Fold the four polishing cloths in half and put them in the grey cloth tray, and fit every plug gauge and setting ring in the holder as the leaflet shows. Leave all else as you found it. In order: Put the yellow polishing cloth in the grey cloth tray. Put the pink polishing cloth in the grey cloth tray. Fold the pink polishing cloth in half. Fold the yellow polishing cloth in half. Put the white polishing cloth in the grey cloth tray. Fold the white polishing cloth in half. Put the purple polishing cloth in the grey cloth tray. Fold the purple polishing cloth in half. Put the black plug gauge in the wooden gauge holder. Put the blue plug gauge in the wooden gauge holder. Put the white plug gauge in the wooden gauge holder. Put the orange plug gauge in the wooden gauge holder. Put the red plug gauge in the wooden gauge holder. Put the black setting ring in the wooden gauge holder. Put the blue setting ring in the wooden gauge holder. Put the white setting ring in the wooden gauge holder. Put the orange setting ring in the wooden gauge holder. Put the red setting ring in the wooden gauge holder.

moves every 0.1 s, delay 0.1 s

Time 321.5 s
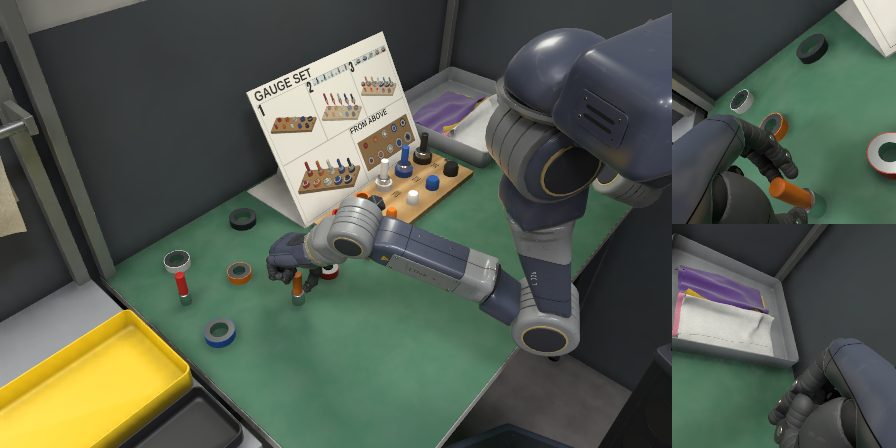C541 R644632507497600509468491594000t521544580i517548624m506543574r490540566l478539560e631646447 L484680417494600504580507441022t515472624i523434625m506436625r490460566l478461559e576656377

Li500504500m500505500
Lt500496500i500504500m500504500
Lt500496500i500504500m500504500
Li500504500m500502500
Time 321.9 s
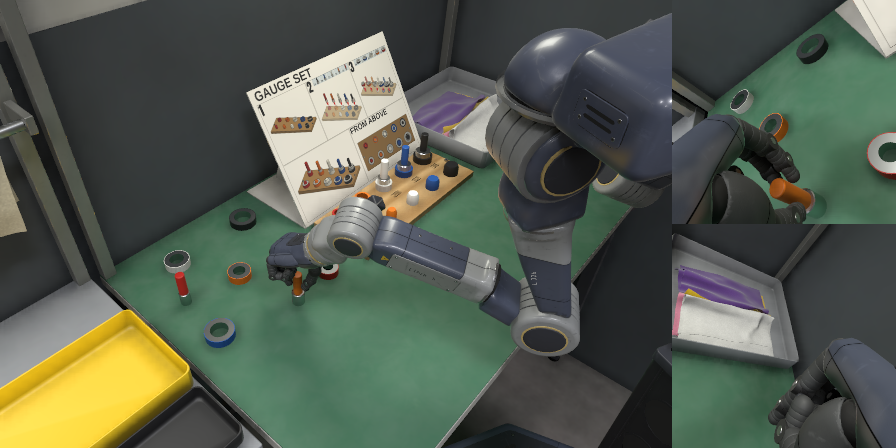C541 R644632507497600509468491594000t521544580i517548624m506543574r490540566l478539560e631646447 L484680417494600504580507441013t515468624i524439625m506440625r490460566l478461559e576656377

Lt500501500i500504500m500499500
Lt500497499i500501500m500502499
Lt500491497i499502499m500505498r500500498l500500499
Lt501488497i499502499m500506498r500500497l501500497
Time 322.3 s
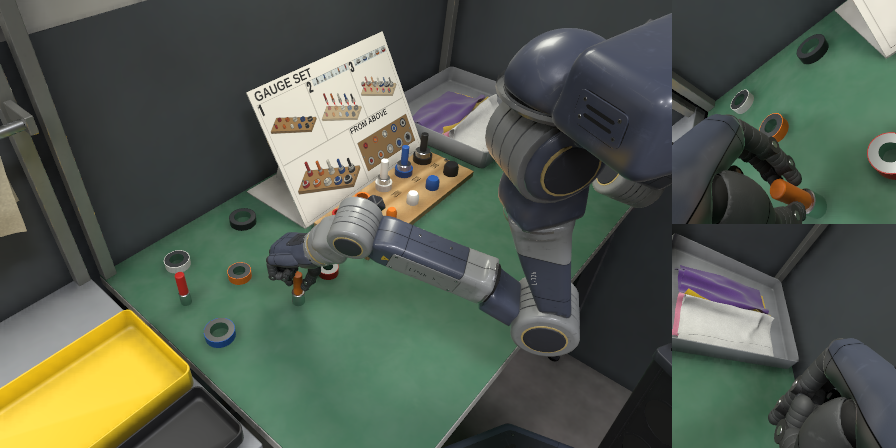C541 R644632507497600509468491594000t521544580i517548624m506543574r490540566l478539560e631646447 L484680417494600504580507441012t515468624i524441626m506441625r490460566l478461559e576656377

Lt501490497i499503498
Li499504499r500500497l501499497
Lr500500497l501499498
Ll500500498
